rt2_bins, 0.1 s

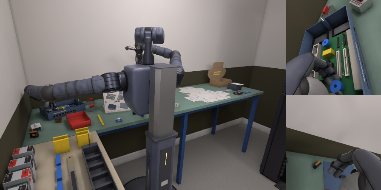R 561 -179 329, 0 1 -100, 88 -47 0, 29, tips 15 25 124, 24 69 125, 7 69 125, -10 40 66, -21 39 60. L 533 558 42, 0 0 -100, -63 78 0, 17, tips 15 -31 124, 24 -63 125, 5 -63 125, -10 -41 57, -21 -40 52. Base. Camera -792 479 547, 84 -44 -31, -47 -89 1

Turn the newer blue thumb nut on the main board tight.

0 128 128 128 128 128 128 177 128 128 128 128 128 128 128 128 128 128 128 128 128 128 128 128 128 128 128 128 135 249 127 135 131 129 125 130 128 125 130 128 127 127 128 127 127 128 128 128
